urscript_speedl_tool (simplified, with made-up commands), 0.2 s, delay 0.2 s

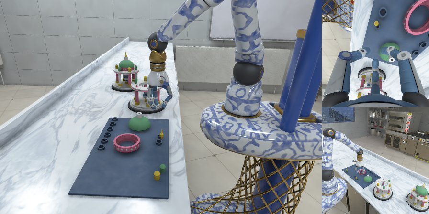R -3 367 837, 3 100 1, -98 2 21, 30, tips 0 -23 147, 20 12 147, -20 11 146. Base. Camera 509, 1 41 91, 100 -2 0

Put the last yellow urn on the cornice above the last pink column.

speedl(in_tool([0.224, -0.044, 0.044, -0.03, 0.01, -0.11]), a=5)
rq_move(201)
set_thumb([0.000, 0.000, 0.000])
set_index([0.000, 0.000, 0.000])
set_middle([0.000, 0.000, 0.000])
set_base([0.000, 0.000, 0.00])
